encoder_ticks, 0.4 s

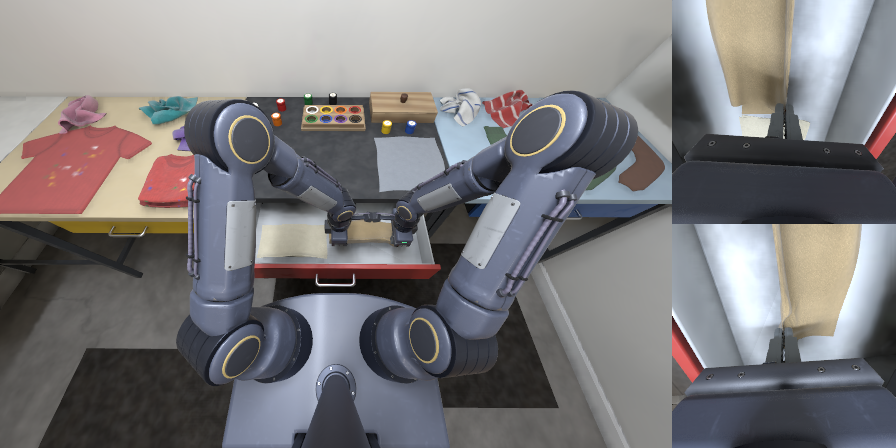R joints -3 38 -6 123 -46 23 -48, 377 -200 730, 3 0 -100, 100 -1 3, 2. L joints -29 54 3 110 -42 32 -21, 379 -11 730, 4 0 -100, -100 1 -4, 2. Torso joints 427. Base. Head 0 60. Camera 39 -1 1427, 50 0 -87, 0 -100 0
2010,2476,1983,3453,1523,2310,1505,2,1719,2659,2084,3297,1574,2415,1807,2,427,0,0,2048,2049,2731

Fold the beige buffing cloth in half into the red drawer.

1987,2507,1938,3490,1488,2254,1547,0,1700,2684,2070,3328,1566,2375,1840,0,427,0,0,2048,2048,2731
